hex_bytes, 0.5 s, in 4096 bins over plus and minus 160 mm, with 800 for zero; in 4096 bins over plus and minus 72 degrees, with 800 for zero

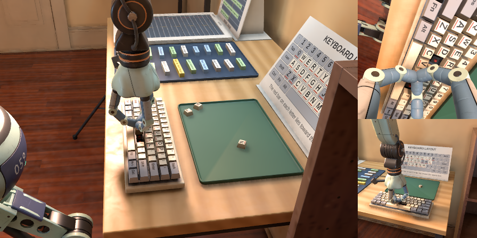R -81 441 640, 0 100 0, 100 0 3, 0, tips 0 -7 133, 7 2 134, -6 3 134. Base. Camera 480, 1 55 84, 100 -1 0

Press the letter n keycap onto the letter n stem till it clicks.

7DB9866CB8008009B5D808006E983A9408B28666CC8B3866800800800
